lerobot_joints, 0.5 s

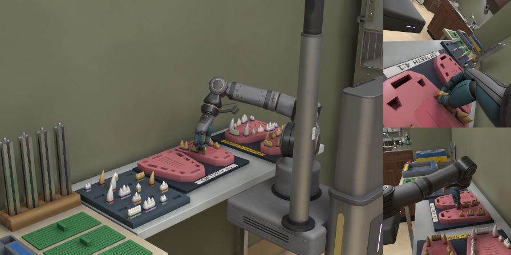R joints 66 91 100 96 -57 86 -68, 453 -4 861, 2 -2 -100, -16 99 -2, 8, tips 12 28 105, 17 48 105, 4 48 106. Torso joints 474. Base. Camera -822 1307 1605, 67 -66 -34, -70 -71 0
{"j1.pos": 66.2, "j2.pos": 90.8, "j3.pos": 99.7, "j4.pos": 95.7, "j5.pos": -56.6, "j6.pos": 85.7, "j7.pos": -68.4, "grip.pos": 9, "thumb_x.pos": 12.5, "thumb_y.pos": 27.7, "thumb_z.pos": 105.0, "index_x.pos": 17.4, "index_y.pos": 47.7, "index_z.pos": 105.4, "middle_x.pos": 3.7, "middle_y.pos": 48.2, "middle_z.pos": 105.6, "t1.pos": 474.3, "forward.pos": 0.0, "left.pos": 0.0, "turn_left.pos": 0.0}

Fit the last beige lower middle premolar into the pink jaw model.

{"j1.pos": 66.5, "j2.pos": 91.6, "j3.pos": 98.4, "j4.pos": 96.2, "j5.pos": -57.5, "j6.pos": 84.6, "j7.pos": -69.1, "grip.pos": 0, "thumb_x.pos": 13.0, "thumb_y.pos": 36.4, "thumb_z.pos": 102.8, "index_x.pos": 17.8, "index_y.pos": 42.8, "index_z.pos": 103.6, "middle_x.pos": 3.8, "middle_y.pos": 44.6, "middle_z.pos": 104.0, "t1.pos": 474.3, "forward.pos": 0.1, "left.pos": 0.0, "turn_left.pos": 0.0}
